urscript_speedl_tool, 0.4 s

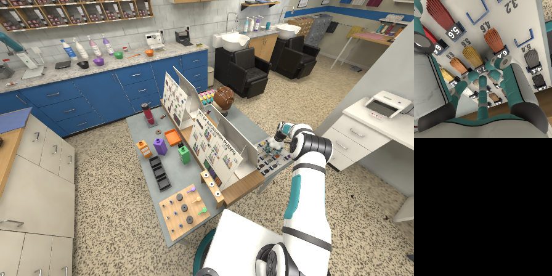R 476 859 584, 0 100 -1, -85 0 -52, 93, tips 0 -119 127, 18 -3 144, 13 18 147, -14 18 146, -17 -3 143. Base. Head 25 50. Camera 904, 0 77 64, 100 0 0

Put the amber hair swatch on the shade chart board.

speedl(in_tool([0.000, 0.000, 0.006, 0.00, 0.00, 0.00]), a=5)
rq_move(104)
set_thumb([0.000, 0.000, 0.000])
set_index([0.000, 0.000, 0.000])
set_middle([0.000, 0.000, 0.000])
set_ring([0.000, 0.000, 0.000])
set_little([0.000, 0.000, 0.000])
set_base([0.000, 0.000, 0.000])
set_head([0.00, 0.00])
